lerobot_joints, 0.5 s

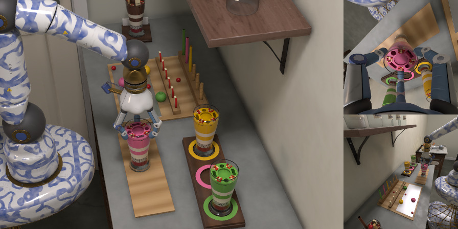R joints 10 -5 3 127 0 59 -30, 357 -36 992, 0 0 -100, 92 39 0, 65, tips 0 -40 146, 35 20 146, -35 21 146. Torso joints 482. Base. Camera 205 -1151 2053, 16 73 -67, 98 -21 0
{"j1.pos": 9.9, "j2.pos": -5.4, "j3.pos": 3.0, "j4.pos": 126.8, "j5.pos": 0.0, "j6.pos": 58.7, "j7.pos": -29.9, "grip.pos": 46, "thumb_x.pos": 0.0, "thumb_y.pos": -39.9, "thumb_z.pos": 146.2, "index_x.pos": 35.2, "index_y.pos": 20.1, "index_z.pos": 146.2, "middle_x.pos": -35.2, "middle_y.pos": 20.6, "middle_z.pos": 146.2, "t1.pos": 481.6, "forward.pos": 0.0, "left.pos": 0.0, "turn_left.pos": 0.0}

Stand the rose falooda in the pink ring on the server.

{"j1.pos": 9.9, "j2.pos": -6.1, "j3.pos": 2.2, "j4.pos": 121.3, "j5.pos": 0.0, "j6.pos": 64.8, "j7.pos": -33.8, "grip.pos": 35, "thumb_x.pos": 0.0, "thumb_y.pos": -16.1, "thumb_z.pos": 138.6, "index_x.pos": 5.2, "index_y.pos": 3.0, "index_z.pos": 134.3, "middle_x.pos": -5.1, "middle_y.pos": 2.8, "middle_z.pos": 133.6, "t1.pos": 481.8, "forward.pos": 0.0, "left.pos": 0.0, "turn_left.pos": 0.0}
